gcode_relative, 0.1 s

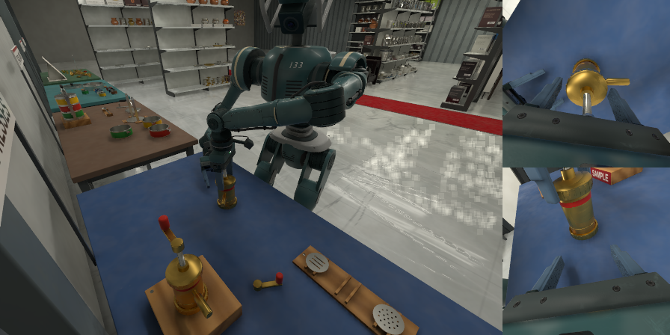R 383 -84 28, 41 78 -47, 89 -46 0, 84. L 430 7 108, 0 1 -100, 89 46 0, 83. Base. Camera 849 497 545, -64 -57 -52, -66 75 -1

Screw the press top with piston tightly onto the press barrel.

T2 G91 G1 X0.5 Y-0.1 Z-0.4 A-0.1 B0.0 C10.5 S82.7
